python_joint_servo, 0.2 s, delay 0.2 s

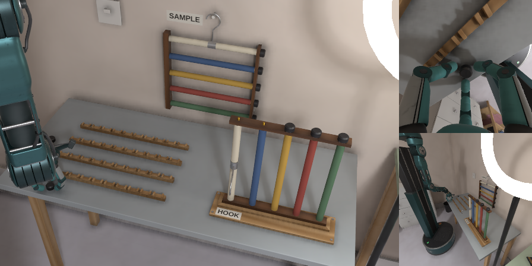R joints -78 -5 74 -24 -33 -144, 168 289 739, 0 0 -100, -54 -84 0, 36, tips 0 -26 152, 22 13 153, -23 13 152. Torso joints 806. Base. Camera -49 -744 1759, 47 61 -64, 80 -59 2
arm.servo_j([-1.359, -0.093, 1.294, -0.420, -0.577, -2.506])
arm.gripper.move(0.036)
arm.move_thumb(0.000, -0.026, 0.152)
arm.move_index(0.022, 0.013, 0.153)
arm.move_middle(-0.023, 0.013, 0.152)
torso.move(0.806)
base.move(0.000, 0.000, 0.000)

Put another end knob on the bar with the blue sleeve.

arm.servo_j([-1.360, -0.084, 1.261, -0.437, -0.556, -2.487])
arm.move_thumb(0.000, -0.027, 0.152)
arm.move_index(0.022, 0.013, 0.152)
arm.move_middle(-0.023, 0.013, 0.153)
